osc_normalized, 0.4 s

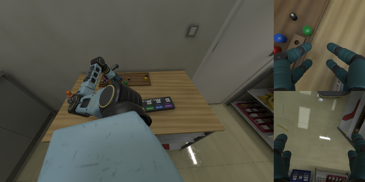R 411 -181 274, 0 0 -100, 0 100 0, 112, tips 19 -66 131, 19 66 131, -19 66 131, -19 -66 131. L 81 684 110, 48 7 -87, 17 -99 1, 26, tips 19 21 131, 19 -22 131, -19 -22 131, -19 22 131. Base. Head 74 47. Camera 73 78 618, 18 65 -73, 96 -27 0

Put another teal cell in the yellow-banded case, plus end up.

[-0.002, 0.002, 0.001, 0.000, 0.000, 0.000, -1.00, 0.000, 0.000, 0.000, 0.000, 0.000, 0.000, 0.000, 0.000, 0.000, 0.000, 0.000, 0.000, -0.320, 0.396, -0.050, -0.010, 0.000, 0.438, 0.52, 0.000, 0.000, 0.000, 0.000, 0.000, 0.000, 0.000, 0.000, 0.000, 0.000, 0.000, 0.000, 0.000, 0.000, 0.000, 0.000, 0.000]
